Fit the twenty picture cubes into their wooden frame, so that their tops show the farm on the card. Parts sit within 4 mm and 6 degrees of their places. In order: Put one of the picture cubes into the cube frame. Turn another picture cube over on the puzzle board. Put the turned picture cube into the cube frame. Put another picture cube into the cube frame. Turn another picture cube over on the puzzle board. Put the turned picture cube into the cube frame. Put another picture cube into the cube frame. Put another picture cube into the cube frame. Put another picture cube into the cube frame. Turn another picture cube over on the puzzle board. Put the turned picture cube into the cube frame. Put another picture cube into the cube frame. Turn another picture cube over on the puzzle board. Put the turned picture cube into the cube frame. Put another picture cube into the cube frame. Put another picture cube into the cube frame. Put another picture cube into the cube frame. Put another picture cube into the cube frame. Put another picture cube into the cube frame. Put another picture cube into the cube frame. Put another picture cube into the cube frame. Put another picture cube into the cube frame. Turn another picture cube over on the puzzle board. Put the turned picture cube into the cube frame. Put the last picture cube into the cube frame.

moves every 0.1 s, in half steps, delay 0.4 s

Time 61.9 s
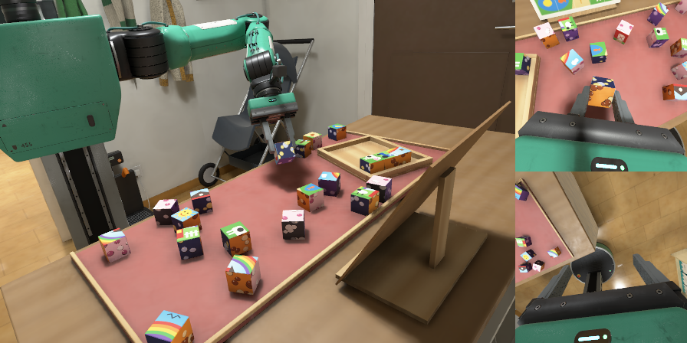C524 R376518346500600500412500453110e285484346 L509574441516571431403500477039e492513568

L495536514
L492524525
L491520529
L492522525502500499512
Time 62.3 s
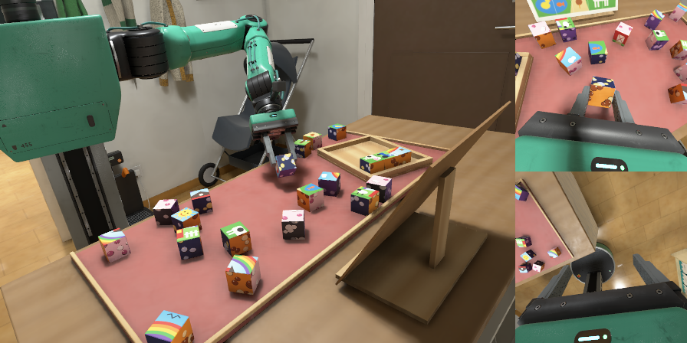C524 R376518345500600500412500453110e286484346 L509584440516568428403500477040e494516566

L496516516
L497506505
hold
hold
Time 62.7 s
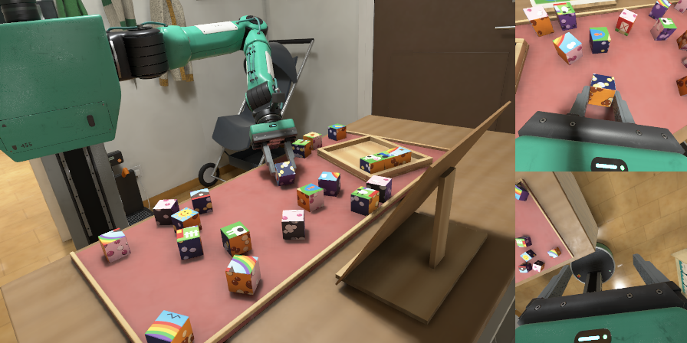C524 R376518346500600500412500453110e285484346 L508591446517568429403500477043e492515569

L500496500513500503500
L500494500529500507500
L501494496551500511500e553492444
L501494496568500513500
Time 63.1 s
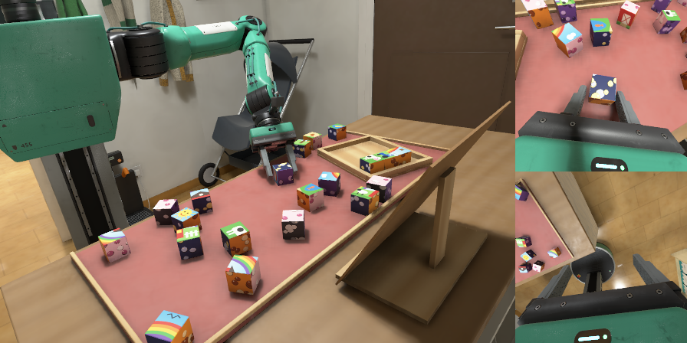C524 R376518345500600500412500453110e286484346 L508592446517568429403500477052e492515569

L501490496577500516500
L499488498577500516500
L499488498561500512500
L498490499543500507500
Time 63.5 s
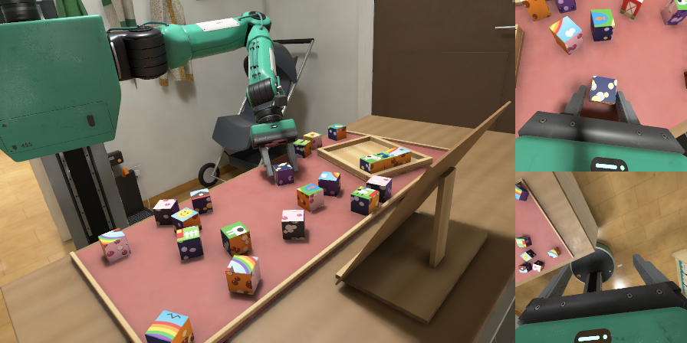C524 R376518345500600500412500453110e285484346 L508591446512585449403500477052e502514558

L498494501522500504500
hold
hold
hold
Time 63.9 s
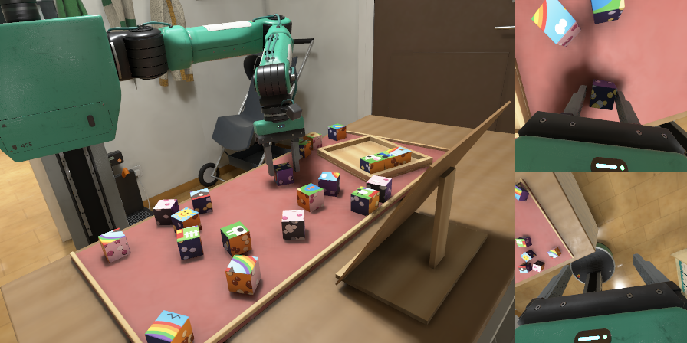C524 R376518345499600500412500453110e286484346 L508590445501600493403500477052e514517538

L495498504501498498500
L493498504501496498483
L493498504500498500500
hold
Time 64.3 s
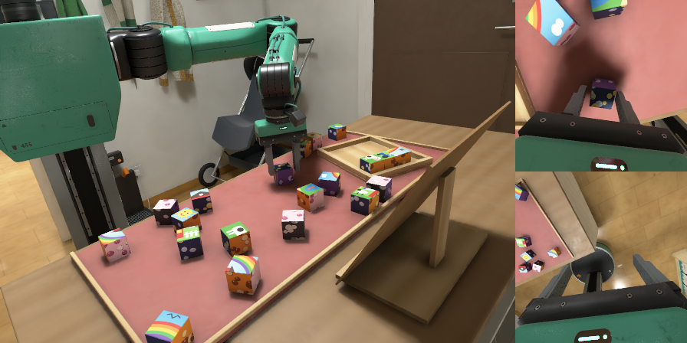C524 R376518346500600500412500453110e285484347 L508589445499600499403499478052e515518536

hold
L498496501
L498480501
L498458501
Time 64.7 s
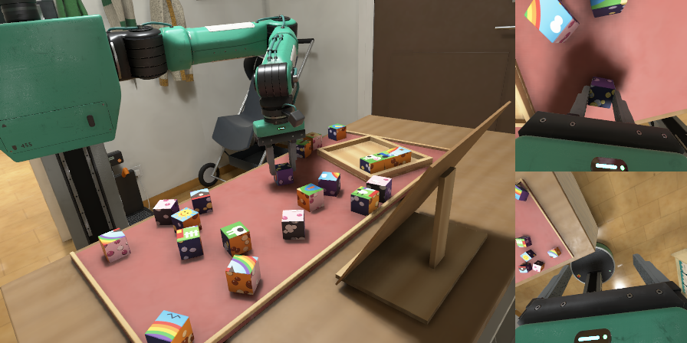C524 R376518345500600500412500453110e285484346 L507589445500600500403500476039e515517536

L499440502
L501434502498500499500
L499448498489500497500
L498468494476500494500
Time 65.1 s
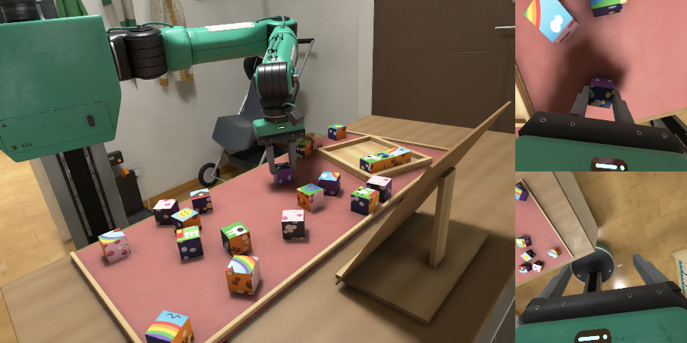C524 R376518345500600500412500453110e285484346 L507587445500600500403500476039e515517537

L499486490451500488500
L503494487429500484500e433494612
L503494487419502483500e415498621
L500490485421502482500e416502602
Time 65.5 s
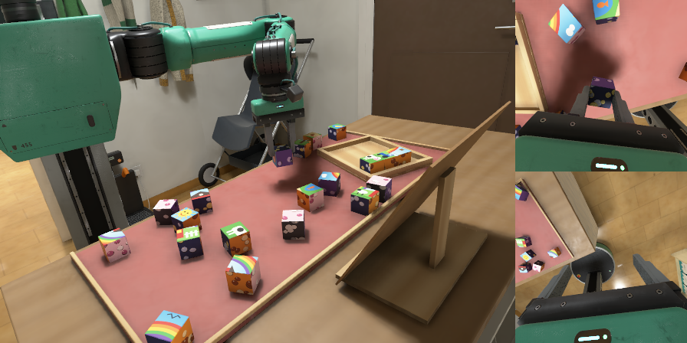C524 R376518345500600500412500453110e285484346 L508575445502600491403500476039e513516542

L499490488438502486500
L498498492458502491500
L499528496478502496500
L498558501492502500509
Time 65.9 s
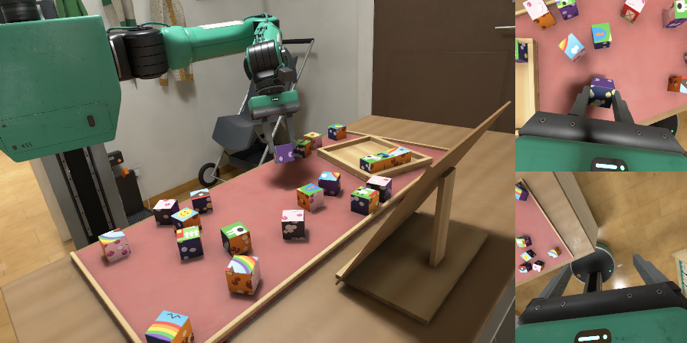C524 R376518346500600500412500453110e285484346 L509574442514581443403500476039e497515564

L497564503
Re502498499 L497552505e511516489
L495534514e499514498
L492524523e489506507
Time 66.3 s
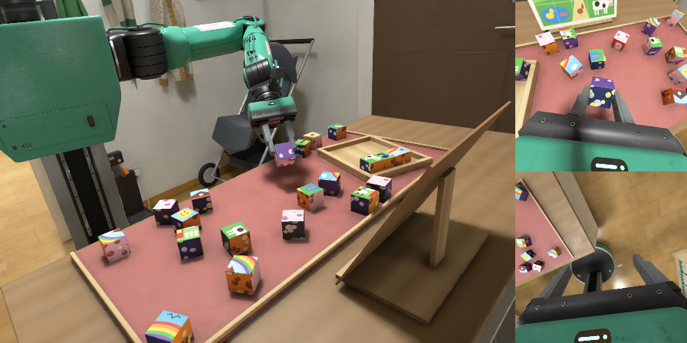C524 R376518345500600500412500453110e286484346 L509578440517568429403500477039e493515568

L491522527e487500512
L493522527502498499512e489500507
L496516516e497500503
L497506505
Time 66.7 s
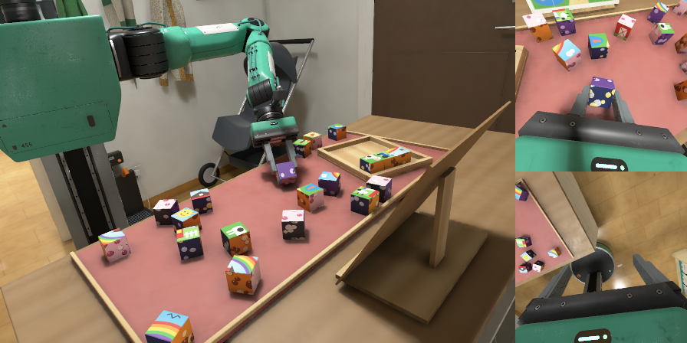C524 R376518345500600500412500453110e285484346 L509588443516568428402500478040e493517568

hold
hold
L498496501513500503500
L500494500529500507500
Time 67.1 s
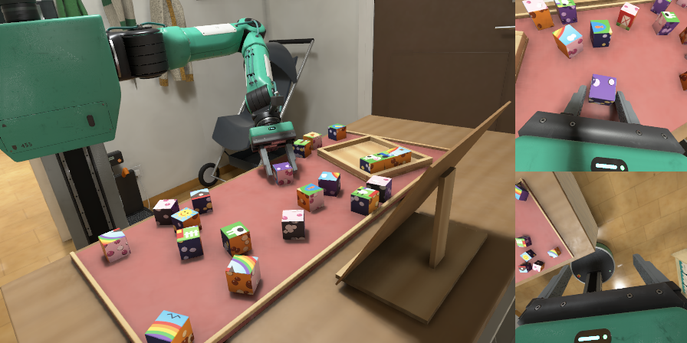C524 R376518345500600500412500453110e285484346 L508592446517568429403500477052e491517570

L501494496551500511500
L501494496568500514500
L501492496577500516500
L499490498577500516500
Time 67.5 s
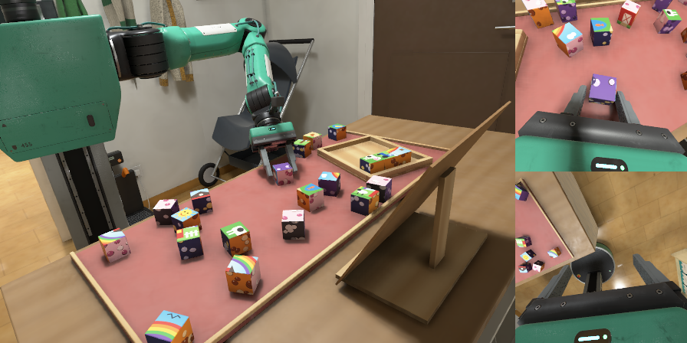C524 R376518346500600500412500453110e285484346 L508591446516573433403500477052e494515567

L499488498561500512500
L498490499541500507500
L498492501524500504500
hold
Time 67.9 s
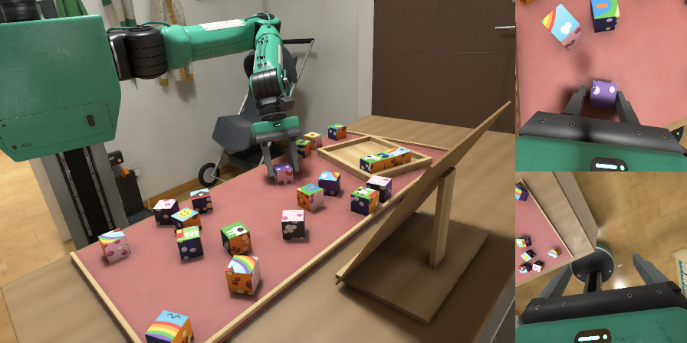C524 R376518345500600500412500453110e286484346 L508590445506596474403500477052e510516546

hold
hold
L495500504
L491500505499500498483
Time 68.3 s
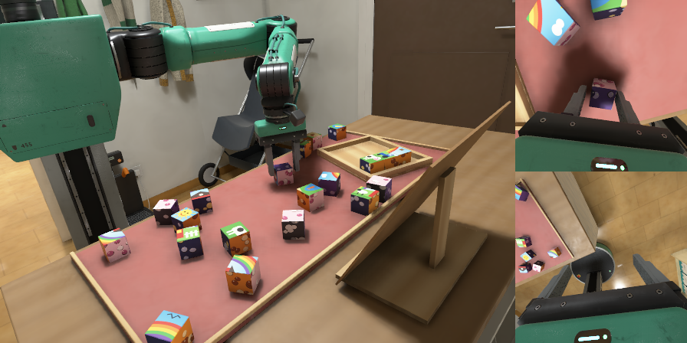C524 R376518345500600500412500453110e285484346 L508589445500600500403500477052e516517535

hold
L497498503
hold
L499494502
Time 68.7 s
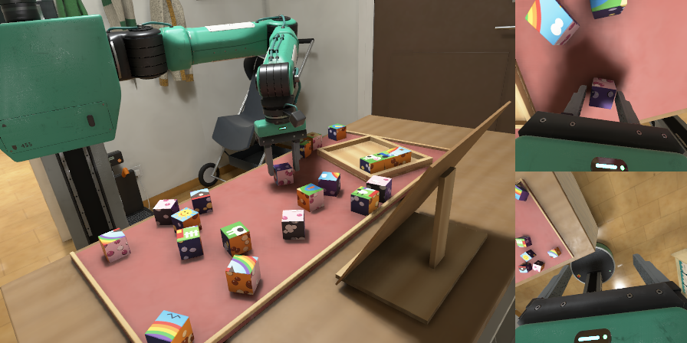C524 R376518345500600500412500453110e285484347 L507589445500600500403500477039e515517536

L498478501
L498458501
L498442501
L498434501498500501500
L499448498489500497500
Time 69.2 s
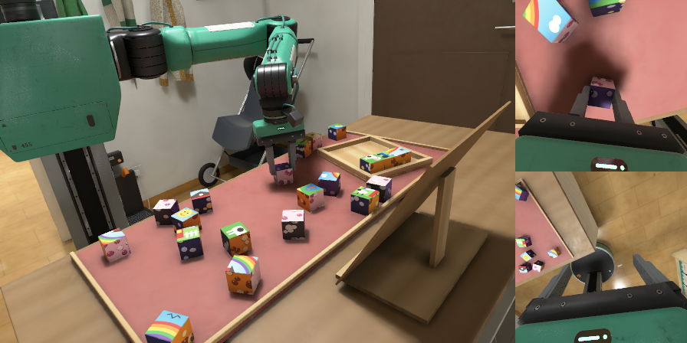C524 R376518345500600500412500453110e285484346 L507589445500600500403500477039e515517536

L501468496474500495500
L501486489450500491500e456500581
Re503506497 L503494487430500486500e431502610
L502494485421500482500e418502618
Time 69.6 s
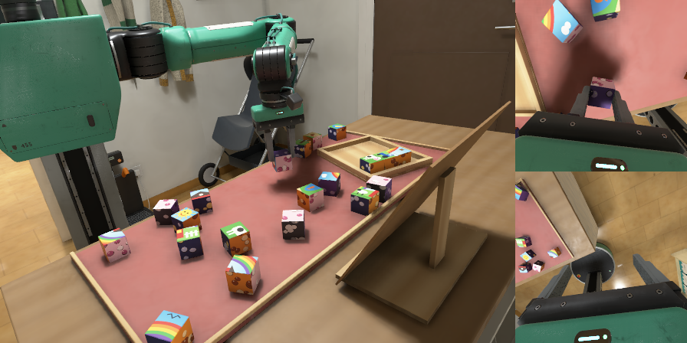C524 R376518345500600500412500453110e285484346 L507577445500600499403500478039e514516539

Re503500497 L500490485421500482500e413502605
L499492490438502486500e429506573
L498496492458502491500
L497528497478502496500
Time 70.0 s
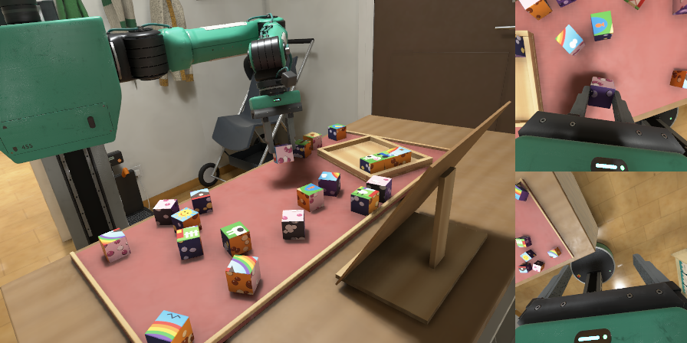C524 R376518345500600500412500453110e286485346 L509575443509592462403500477039e501516559

L498558501492500500509
L499564502
L497552503500500500500
L494534514e498512499
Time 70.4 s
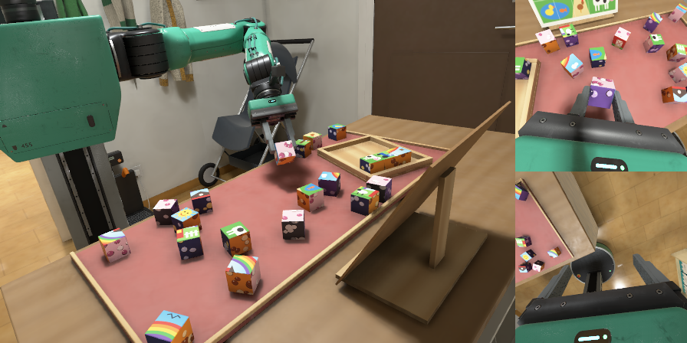C524 R376518345500600500412500453110e286485346 L509576440517568429403500478039e491517569

L492524525e486510510
L493520527e485502514
L492524525502500499512
L496516516
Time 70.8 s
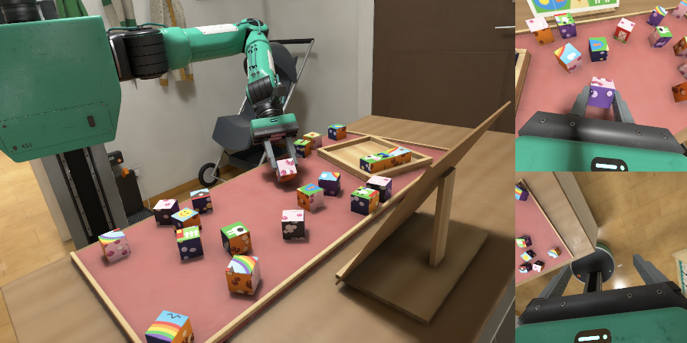C524 R376518345500600500412500453110e286485346 L509587441516568429403500478040e493518568

hold
hold
L498496501502500501500
L498496501513500503500
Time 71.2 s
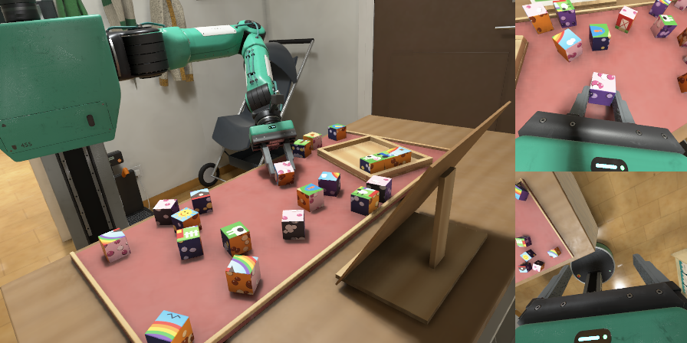C524 R376518346500600500412500453110e286485346 L508591446517568428403500477050e490519570

L499494498528500505500
L501494496550498509500
L501494496568498514500
L501492496577500516500
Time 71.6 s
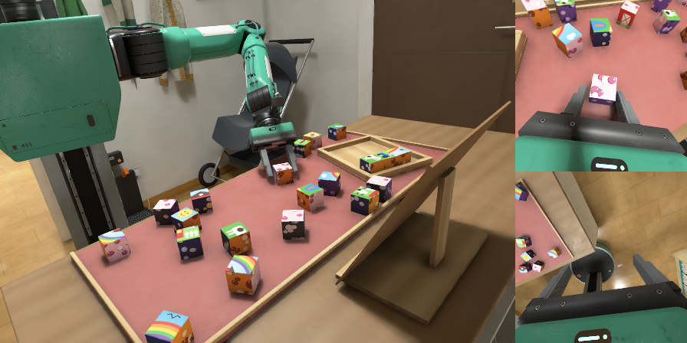C524 R376518346500600500412500453110e286485346 L508592446516571431403500477052e491518569

L499488496575500517500
L499488498561500512500
L498490501544500509500
L498492501524500504500
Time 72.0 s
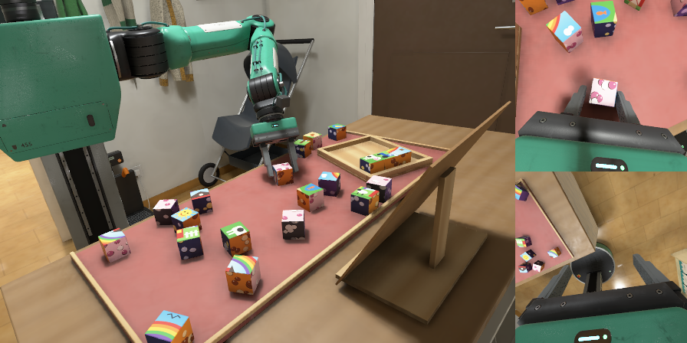C524 R376518345500600500412500453110e286485346 L508591445508594467403500477052e506516553

hold
hold
hold
L495500504
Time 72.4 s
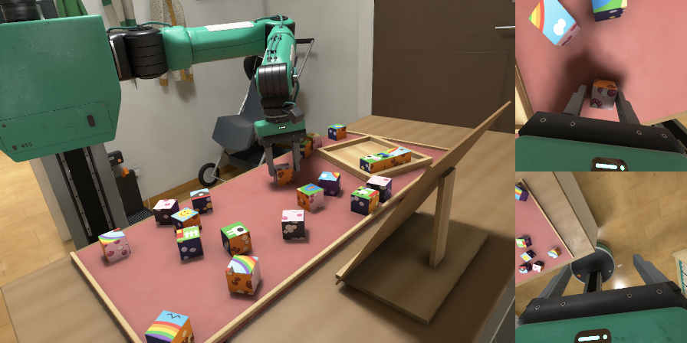C524 R376518345500600500412500453110e286485346 L508589445500600500403500477052e515517536

L493500504500502500483
hold
L497498503
hold
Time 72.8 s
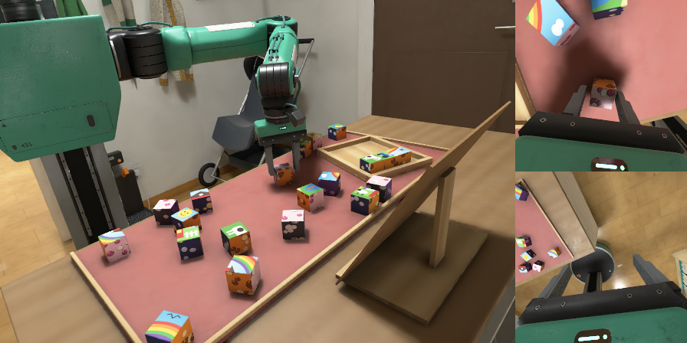C524 R376518346500600500412500453110e285485346 L508589445500600500403500477052e516517535

L498494501
L498478501
L498458501
L498440501
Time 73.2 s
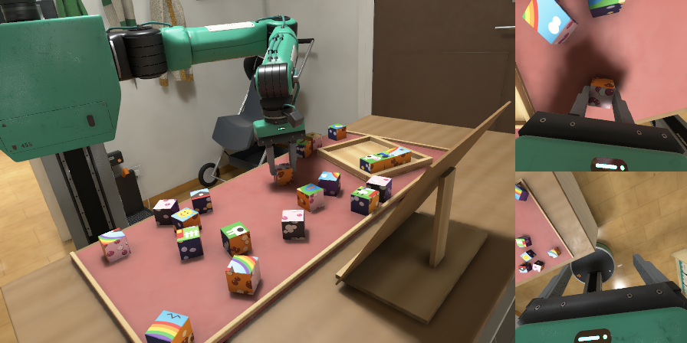C524 R376518345500600500412500453110e286485346 L507589445500600500402500478039e515517536

L498434501498498499500
L499448498489498497500
L499470496474500495500
Re502500499 L502486491450502491500e454506583
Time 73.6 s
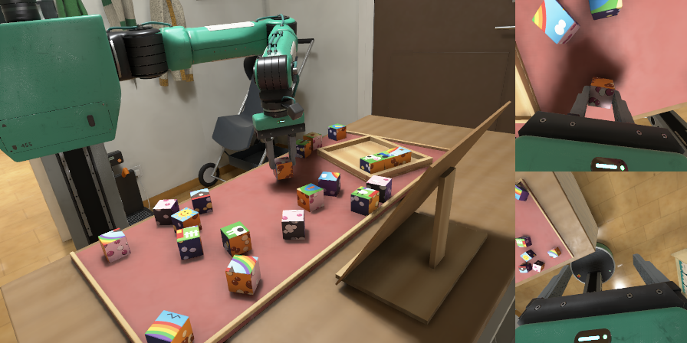C524 R376518345500600500412500453110e286485346 L507582445500600500402500478039e515517537

L503494487430500486500
L502494485419500483500
L501492487421500482500
L499488490438500486500e429510575
